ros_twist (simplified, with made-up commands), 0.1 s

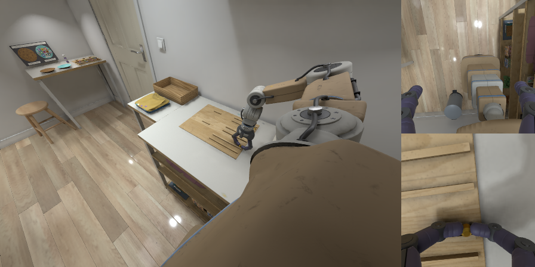R 203 -567 6, 1 0 -100, -99 13 0, 7, tips 0 -14 130, 0 10 130. L 384 142 410, 0 0 -100, 0 -100 0, 126, tips 0 75 146, 0 -74 147. Base. Head -50 45. Camera 71 -66 583, 45 -54 -71, -77 -64 0

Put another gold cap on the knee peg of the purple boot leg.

right_twist: {linear: {x: -0.039, y: 0.003, z: 0.090}, angular: {x: 0.01, y: 0.01, z: -0.08}}
right_gripper: {position: 0.000}
right_thumb: {thumb_x: 0.000, thumb_y: 0.000, thumb_z: 0.000}
right_index: {index_x: 0.000, index_y: 0.000, index_z: 0.000}
left_twist: {linear: {x: 0.000, y: 0.000, z: 0.000}, angular: {x: 0.00, y: 0.00, z: 0.00}}
left_gripper: {position: 0.126}
left_thumb: {thumb_x: 0.000, thumb_y: 0.000, thumb_z: 0.000}
left_index: {index_x: 0.000, index_y: 0.000, index_z: 0.000}
cmd_vel: {linear: {x: 0.000, y: 0.000}, angular: {z: 0.00}}
head: {pan: 0.00, tilt: 0.00}
